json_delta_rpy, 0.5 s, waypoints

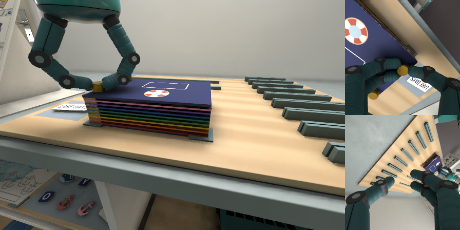R 517 -361 1016, -6 59 -80, -73 52 44, 27, tips 0 -23 145, 12 22 146, -12 21 146. L 362 176 840, 0 -1 -100, -67 75 0, 11, tips 0 17 129, 12 -11 131, -12 -12 131. Base. Head 13 25. Camera 180 21 895, 88 21 -42, 23 -97 0

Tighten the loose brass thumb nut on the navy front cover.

{"right": {"position": {"x": -0.3, "y": 0.2, "z": 0.3}, "grip": 0.21, "thumb": {"thumb_x": 0.0, "thumb_y": -0.1, "thumb_z": -0.2}, "index": {"index_x": 0.0, "index_y": 0.1, "index_z": -0.1}, "middle": {"middle_x": 0.0, "middle_y": 0.1, "middle_z": -0.1}}, "left": {"position": {"x": -0.3, "y": 1.0, "z": 0.0}, "rotation": {"roll": 0.0, "pitch": -0.1, "yaw": -22.4}, "grip": 0.00, "thumb": {"thumb_x": 0.0, "thumb_y": -2.0, "thumb_z": -0.5}, "index": {"index_x": 0.0, "index_y": 2.6, "index_z": -1.2}, "middle": {"middle_x": 0.0, "middle_y": 3.1, "middle_z": -1.1}}}
